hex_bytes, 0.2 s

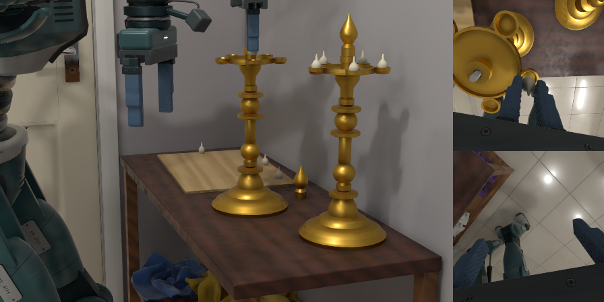R -110 179 1068, 1 100 0, -27 1 -96, 110. L 53 119 1506, 0 100 -1, 7 -1 -100, 17. Base. Camera 1199, 0 22 98, 100 0 0

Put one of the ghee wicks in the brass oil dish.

8008008008008008000007FF801857800800800E11800800800
